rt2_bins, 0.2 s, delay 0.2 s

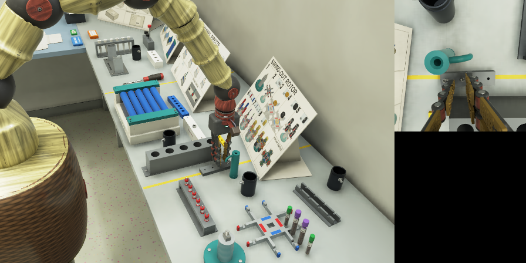R 666 47 49, 0 0 -100, -100 -5 0, 22. Base. Camera 205 -851 886, 31 75 -59, 93 -36 3

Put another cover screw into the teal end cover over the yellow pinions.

0 128 128 128 128 128 128 213 128 128 128
